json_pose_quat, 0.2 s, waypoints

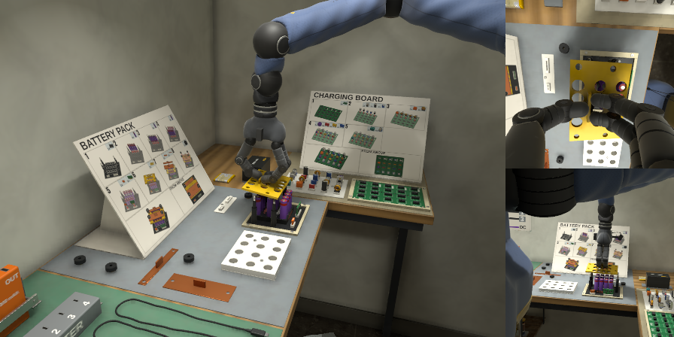R 722 -343 913, 2 0 -100, -100 2 -2, 1, tips 0 -13 158, 15 10 160, -15 10 160. Base. Camera 459 615 1320, 27 -90 -35, -96 -29 1
{"arm": {"position": [0.722, -0.343, 0.913], "rotation": [0.007, -0.700, 0.714, -0.005], "gripper": 0.001, "thumb": [0.000, -0.013, 0.158], "index": [0.015, 0.010, 0.160], "middle": [-0.015, 0.010, 0.160]}, "base": [0.000, 0.000, 0.000]}

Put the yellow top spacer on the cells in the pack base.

{"arm": {"position": [0.710, -0.355, 0.905], "rotation": [0.003, -0.700, 0.714, -0.002], "gripper": 0.000, "thumb": [0.000, -0.009, 0.156], "index": [0.015, 0.007, 0.158], "middle": [-0.015, 0.007, 0.158]}}
